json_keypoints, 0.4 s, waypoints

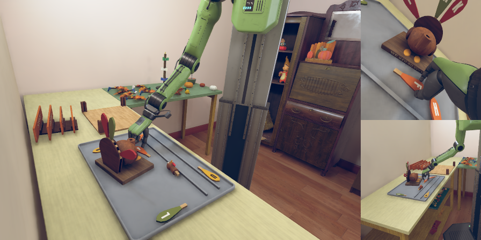R 387 -360 22, -2 -7 -100, 94 -33 0, 16, tips 15 25 125, 15 69 126, 6 43 74, -10 40 66. Base. Camera 1060 142 495, -85 -38 -37, -43 90 6
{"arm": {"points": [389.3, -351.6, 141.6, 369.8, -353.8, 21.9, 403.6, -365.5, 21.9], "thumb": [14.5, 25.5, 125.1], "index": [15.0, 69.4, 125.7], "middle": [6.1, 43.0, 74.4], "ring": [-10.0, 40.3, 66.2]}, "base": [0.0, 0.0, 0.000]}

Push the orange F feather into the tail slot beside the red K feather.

{"arm": {"points": [389.2, -351.6, 141.3, 377.1, -356.6, 21.6, 396.1, -363.2, 21.6], "thumb": [15.4, 33.6, 122.4], "index": [15.9, 61.8, 123.8], "middle": [6.1, 43.0, 71.4], "ring": [-10.0, 40.3, 63.2]}}
